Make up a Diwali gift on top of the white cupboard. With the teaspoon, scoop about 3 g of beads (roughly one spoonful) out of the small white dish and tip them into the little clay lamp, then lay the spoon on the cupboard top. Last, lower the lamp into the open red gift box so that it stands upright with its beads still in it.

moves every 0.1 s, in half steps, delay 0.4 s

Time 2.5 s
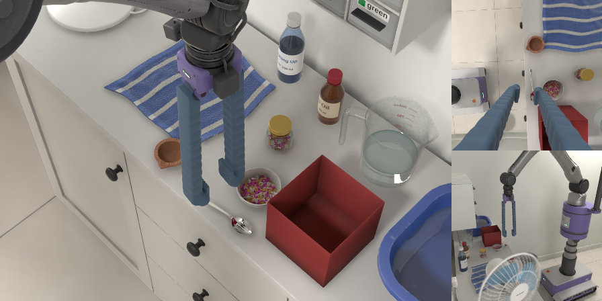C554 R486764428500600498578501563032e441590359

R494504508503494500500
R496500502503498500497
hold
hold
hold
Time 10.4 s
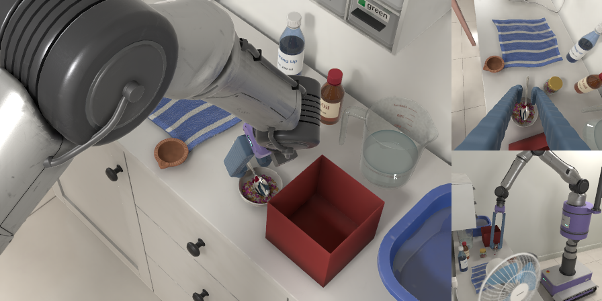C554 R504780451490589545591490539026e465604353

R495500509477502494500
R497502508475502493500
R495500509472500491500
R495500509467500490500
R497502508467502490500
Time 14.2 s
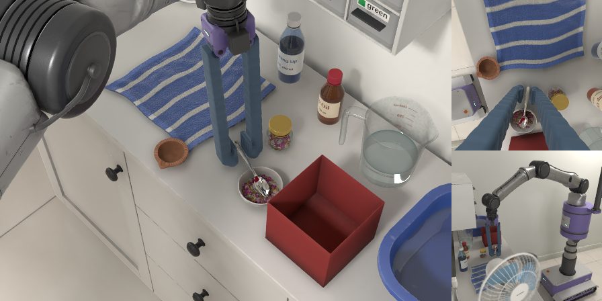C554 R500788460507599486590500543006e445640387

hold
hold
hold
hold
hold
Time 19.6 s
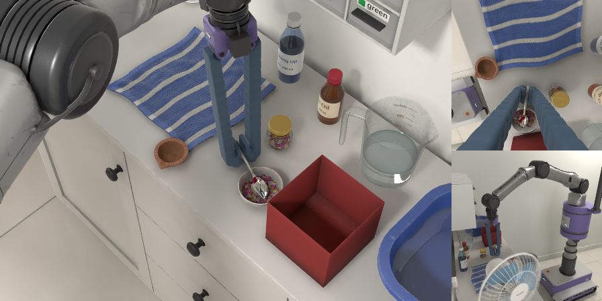C554 R500788459506599485592500539005e446640387

hold
hold
hold
hold
hold
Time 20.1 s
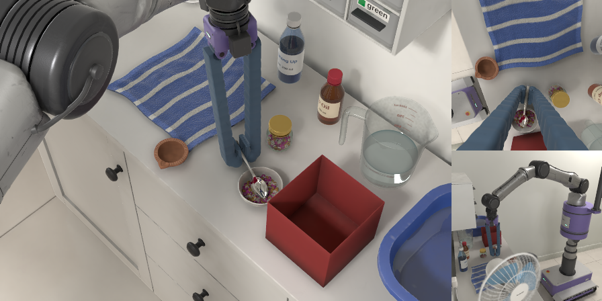C554 R500788459506599485592500539005e446640387

hold
hold
hold
hold
hold
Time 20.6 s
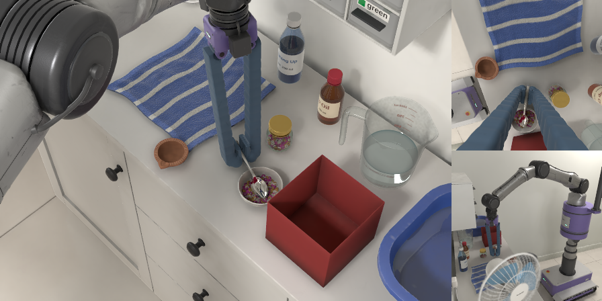C554 R500788459506599485592500539005e446640387

hold
hold
hold
hold
hold
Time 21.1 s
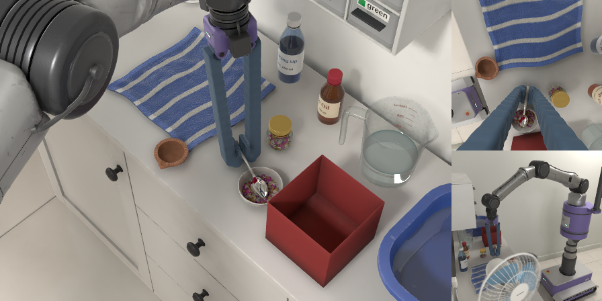C554 R500788459506599485592500539005e446640387

hold
hold
hold
hold
hold
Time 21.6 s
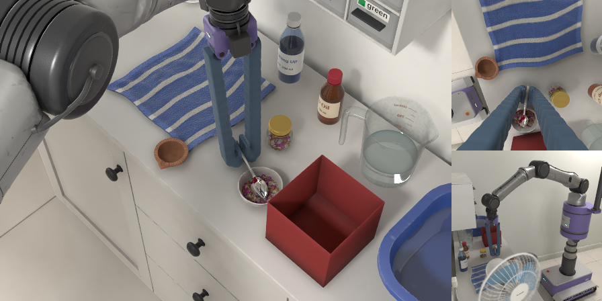C554 R500788459506599485592500539005e446640387

hold
hold
hold
hold
hold
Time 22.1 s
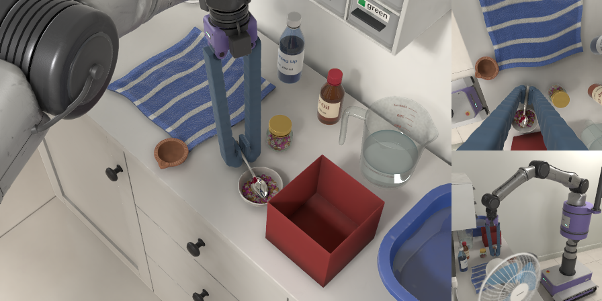C554 R500788459506599485592500539005e446640387

hold
hold
hold
hold
hold
hold
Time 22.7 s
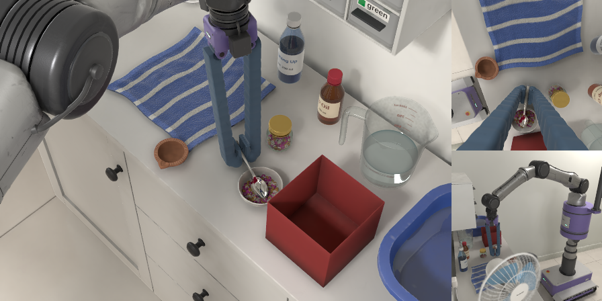C554 R500788459506599485592500539005e446640387

hold
hold
hold
hold
hold
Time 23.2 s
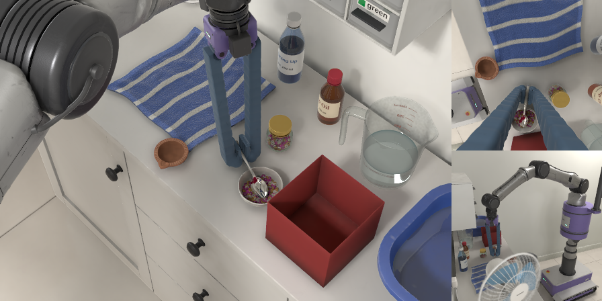C554 R500788459506599485592500539005e446640387

hold
hold
hold
hold
hold
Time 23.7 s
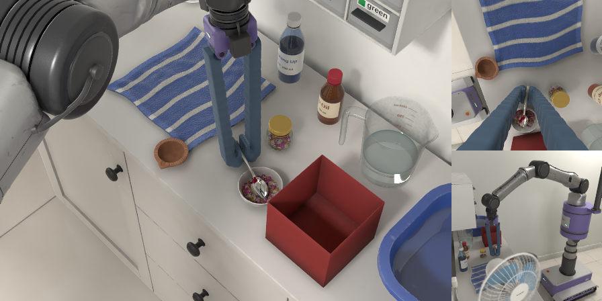C554 R500788459506599485592500539005e446640387

hold
hold
hold
hold
hold
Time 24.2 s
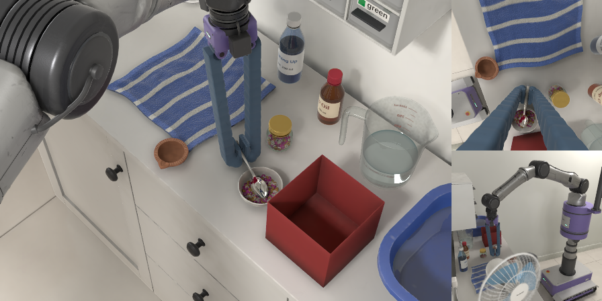C554 R500788459506599485592500539005e446640387

hold
hold
hold
hold
hold
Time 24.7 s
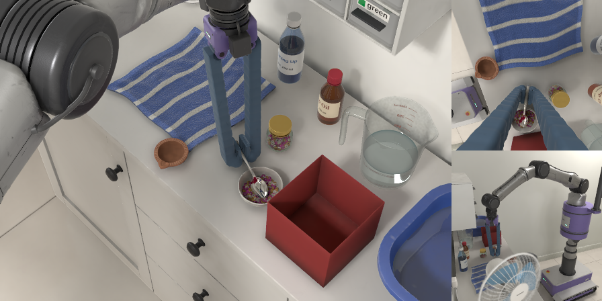C554 R500788459506599485592500539005e446640387

hold
hold
hold
hold
hold
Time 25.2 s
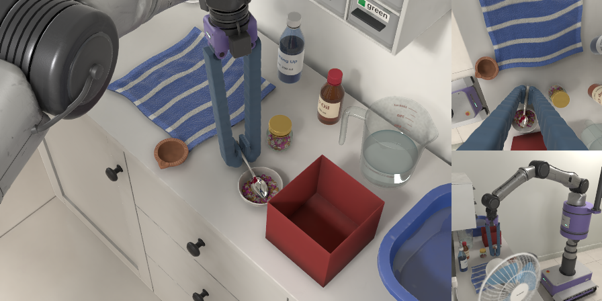C554 R500788459506599485592500539005e446640387

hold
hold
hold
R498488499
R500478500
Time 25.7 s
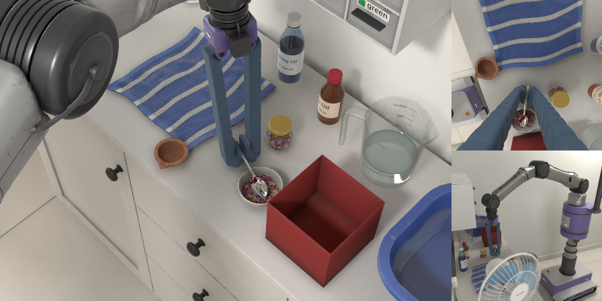C554 R500788459506599485592500539005e446640387

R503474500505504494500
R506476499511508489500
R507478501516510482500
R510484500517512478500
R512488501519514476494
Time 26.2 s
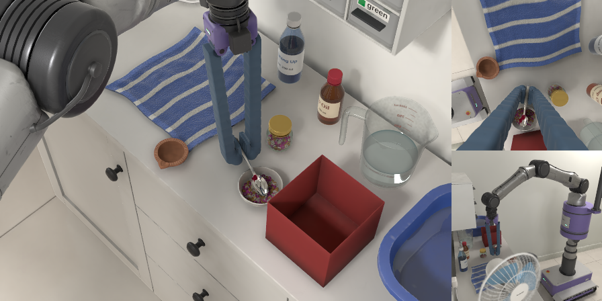C554 R501786459508599487593498538006e445636386

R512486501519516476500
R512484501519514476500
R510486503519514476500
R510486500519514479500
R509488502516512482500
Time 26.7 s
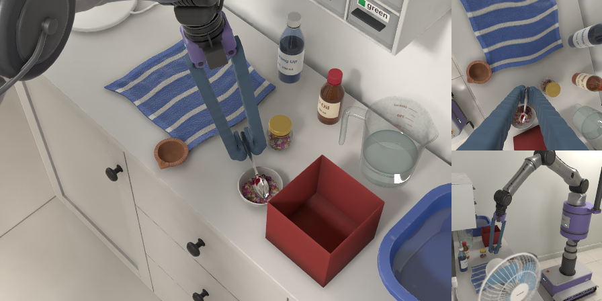C554 R504782460526596502594474524007e437615380

R509488502514512483500
R510490500512512481500
R507488501514512483500
R507486501515510481500
R509486502515510481500
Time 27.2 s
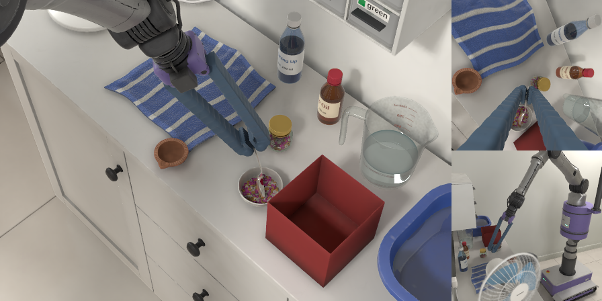C554 R506779460544589513589455507000e430607378

R509488505515512481500
R510486503516514480500
R512486501517514478500
R508488503518512481500
R506488502514510483500
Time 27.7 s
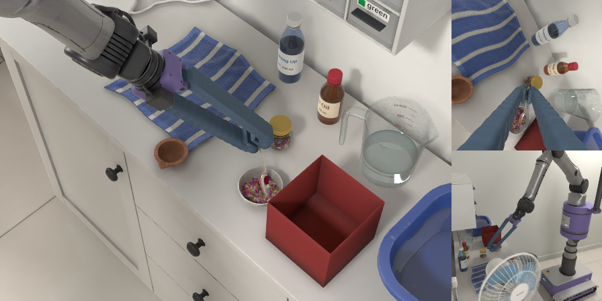C554 R508777461559578519580441491000e423607381

R504490501510506487500
R503494500506504492500
hold
R501496498501502498500
hold
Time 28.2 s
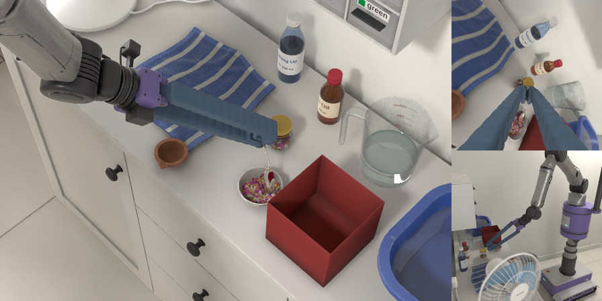C554 R511775462573565522569432475000e418612386

hold
R498496499
hold
hold
hold
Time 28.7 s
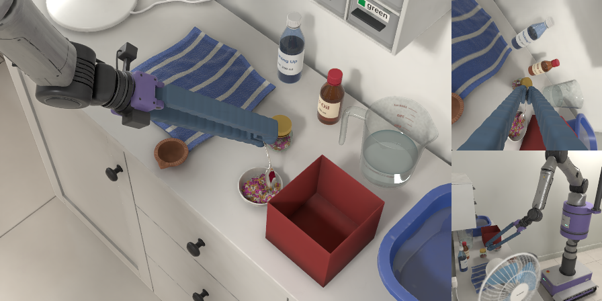C554 R511775462574564522567431473000e417614387

hold
hold
hold
hold
hold
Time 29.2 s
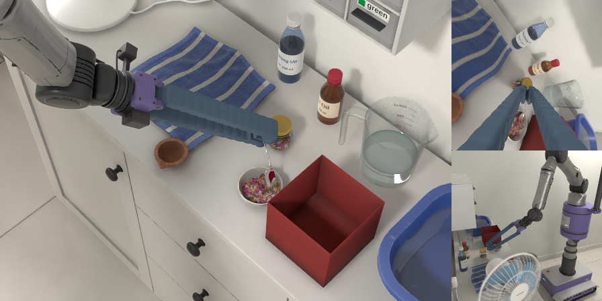C554 R511775462574564522567431473000e417614387

R500502497
R501510498
R500518500
R497520500
R488514499
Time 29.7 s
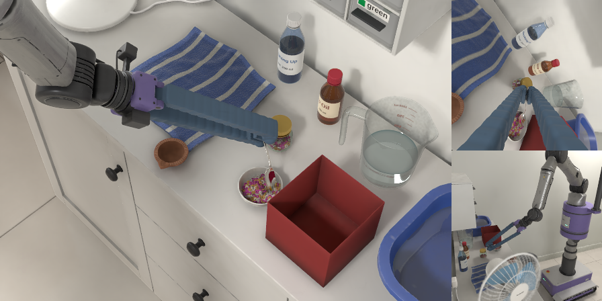C554 R511775462574564522567431473000e417614387

R481510495502498501500
R475508493500500503500
R474506495499500504500
R475508496497498508500
R477508494496496512500
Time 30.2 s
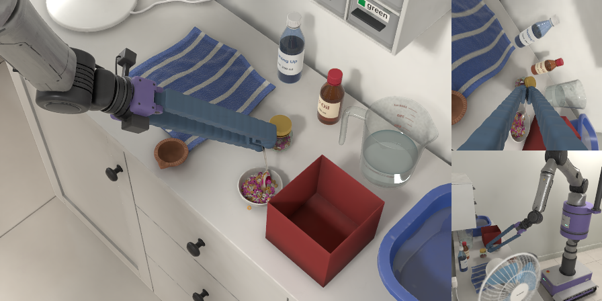C554 R509779461574563521567430475000e416617389

R482508494494494518500
R487508494491492521500
R488506496491490524500
R488504496491490524500
R491502498490492523500
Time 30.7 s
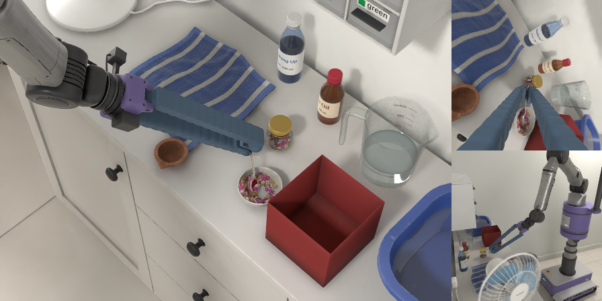C554 R504781460569570519573434483000e416613387

R493502499491492521500
R494500501491492521500
R497498498492492519500
R497498500492492519500
R496500499492492519500
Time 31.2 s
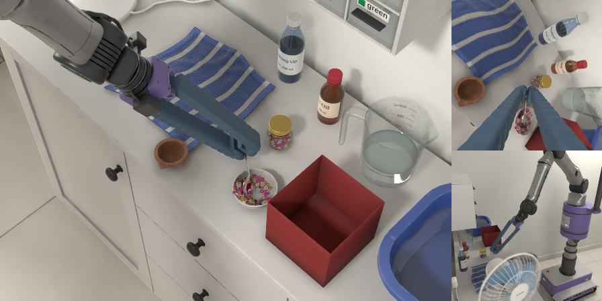C554 R501782460551584517586449495000e424607381

R496500499492492519500
R496500499491492521500
R497498500490492523500
R499498502487492523500
R503494502485492522500
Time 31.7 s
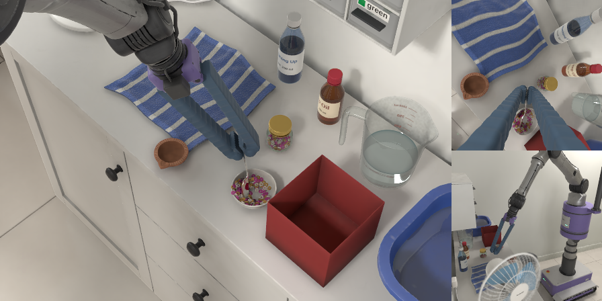C554 R501783460534593512593465505000e433607378

R500490500489488517500
R494484495498480509500
R489480491504476501500
R489478491506478499500
R494486495503482500500
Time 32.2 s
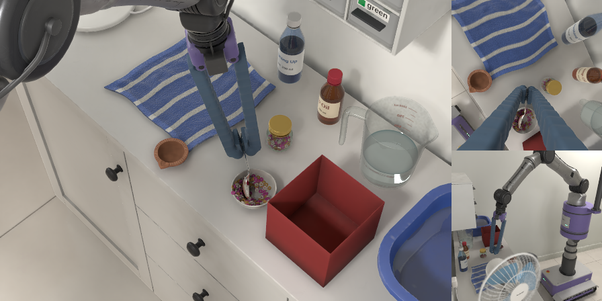C554 R501783460514599502598486516000e443617379

R497492498500488500500
R497494498
hold
hold
hold
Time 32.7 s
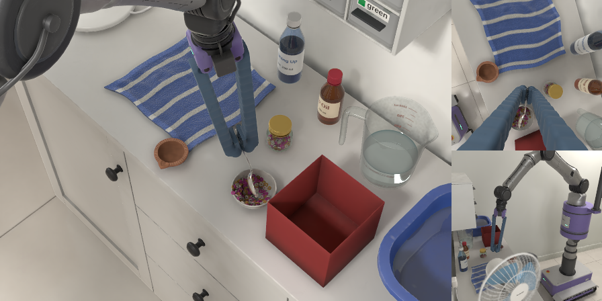C554 R500779459513599508593485533000e442610375

hold
R498496499501500496500
R498496499502502494500
R500494500503504487500
R501492498505504481500
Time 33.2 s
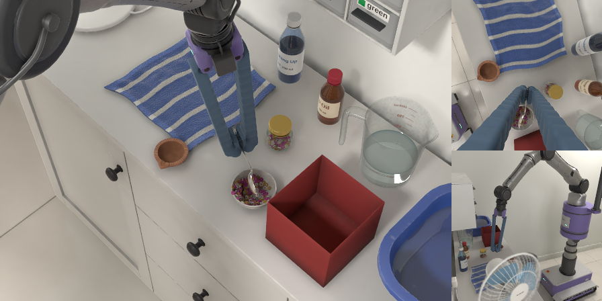C554 R499779459513599508593485534000e442610375

R500492500506506477500
R501492498505508474500
R502492501504506475500
R500494500505506478500
R501494498505506481500
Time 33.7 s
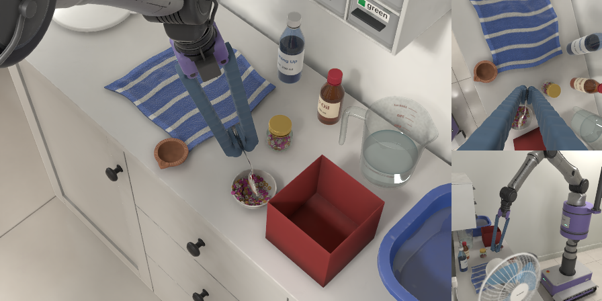C554 R500779459526596511591471529000e435605375

R500492500505504481500
R500492500504504482500
R500492500506504482500
R500492500508504483500
R498492499508504483500
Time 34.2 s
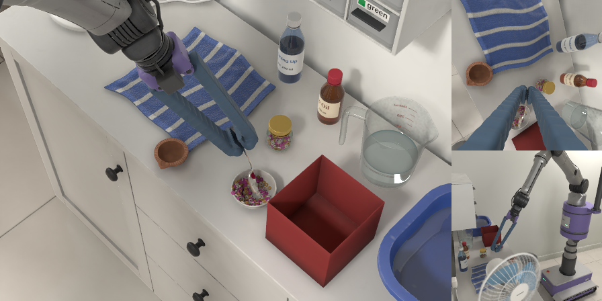C554 R500778460545588514585453523000e425603378

R498492499508504481500
R498490499510502477500
R496488499514502476500
R494486498518502474500
R491486498521502470500
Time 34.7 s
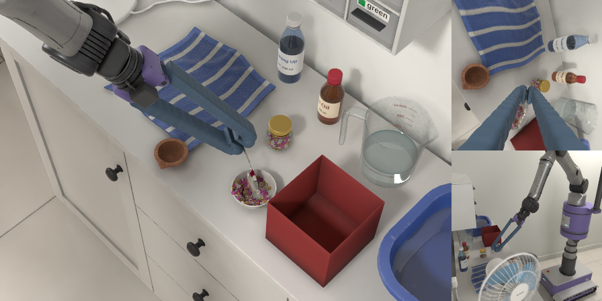C554 R500777460559579518577439517000e418605381

R491486498524500470500
R488484499525500471500
R488484496527500473500
R488484496528500474500
R489486494529504477500
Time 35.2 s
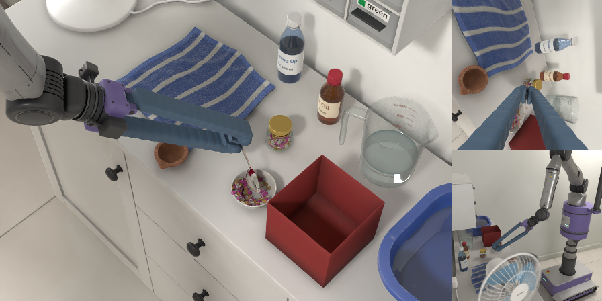C554 R498774459576558530560420504000e409612388

R492486494529506477500
R492486491530506478500
R492486491530506481500
R495486491529508482500
R495486491529510482500
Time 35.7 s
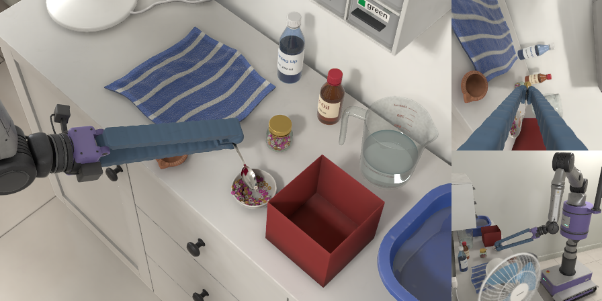C554 R495771458586532540542411481000e401630399

R493488489531510484500
R495488491530508485500
R495488491527508488500
R493490492523506490500
R495492493516504492500
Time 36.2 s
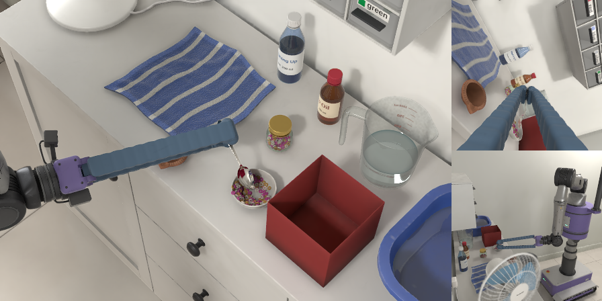C554 R493769456592507538526415454000e395653406

R498496496508502496500
R500496497504500498500
hold
hold
hold
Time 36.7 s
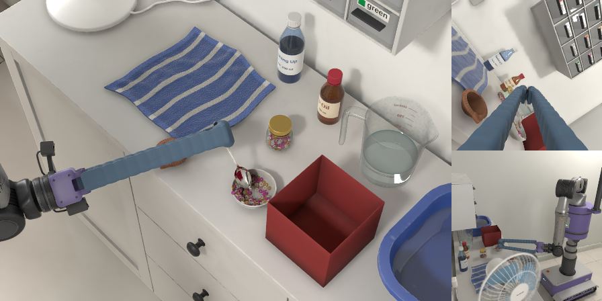C554 R492767455594493533516423438000e392666408

hold
hold
hold
hold
hold
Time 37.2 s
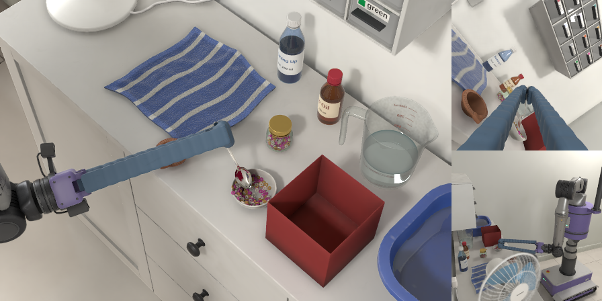C554 R492767455594493533516424437000e392667408

hold
R500504497
R500510497
R500516497
R501518496
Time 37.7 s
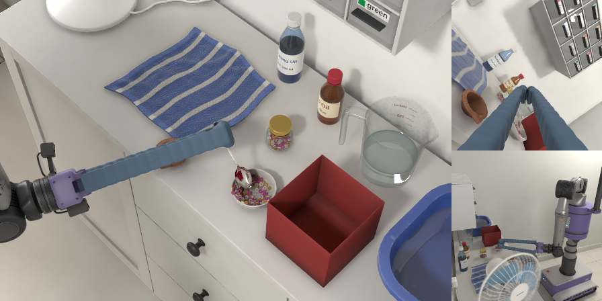C554 R492767455594493533516424437000e392667408

R501518493497498500500
R501516493494498498500
R503512490488498496500
R506512487484496495500
R504512488481494495500
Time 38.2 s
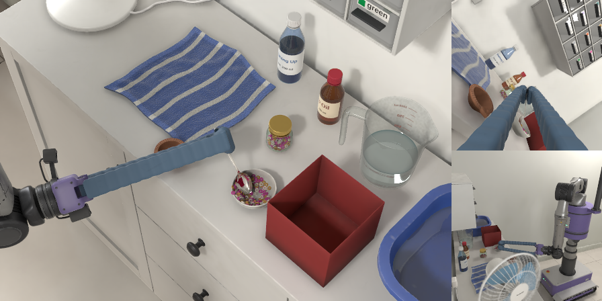C554 R493772454594493534516423438000e392672408

R501512496477492497500
R503512500474492497500
R504510501474492497500
R502510501474492497500
R500512503473494499500
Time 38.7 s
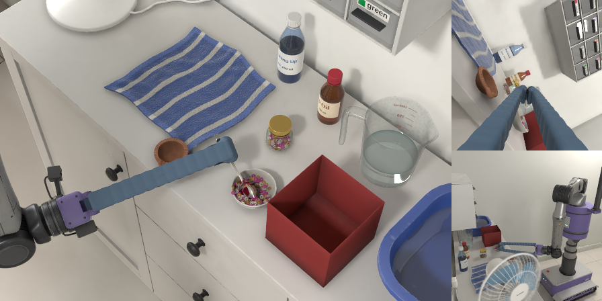C554 R493777452592494540515413453000e396674408

R500512503473494499500
R500512503473494499500
R500510503472496496500
R498508503474496495500
R495498509481498492500
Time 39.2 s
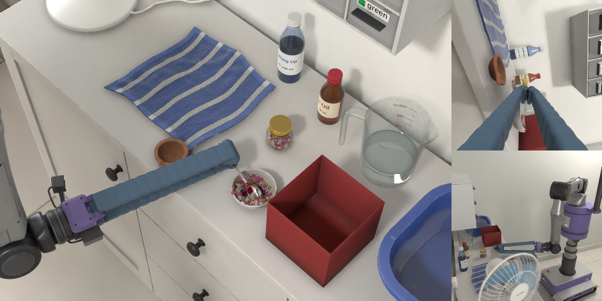C554 R494781453588503546515404478000e401669407

R499486514486500489500
R498480516490502490500
R499482512496500492500
R499486504
hold
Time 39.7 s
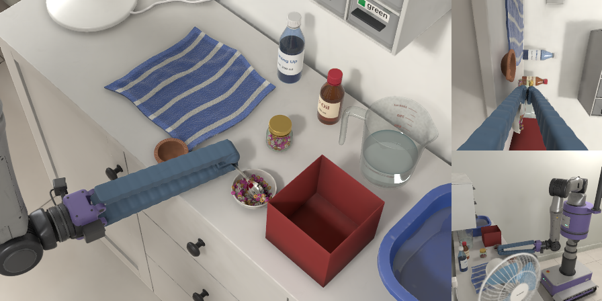C554 R494782455588508547509400499000e402665407

hold
hold
hold
hold
R493494502498500499500
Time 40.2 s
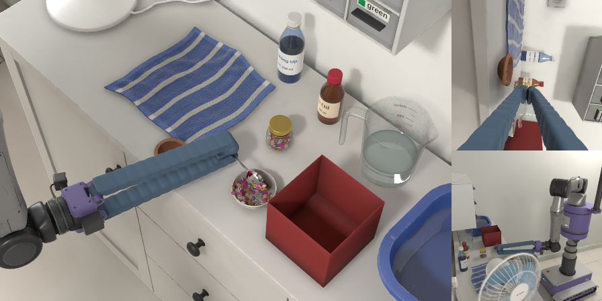C554 R494780457588506547506400501000e401665407

R483488509497500500500
R467482520496502502500
R455478528493506502500
R445480538494510501500
R439486546496514502500
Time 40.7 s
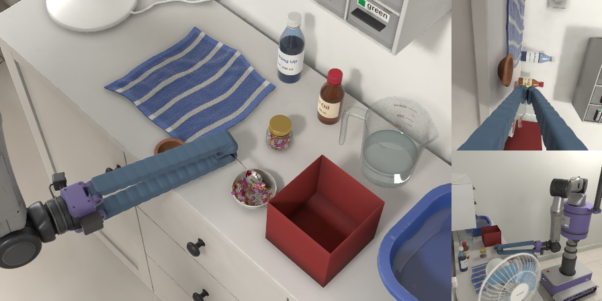C554 R492779458588506547506400502000e399665407

R436494549498518503500
R435498550498520503500
R437502547499518504500
R440506544502514507500
R443508537504512508500
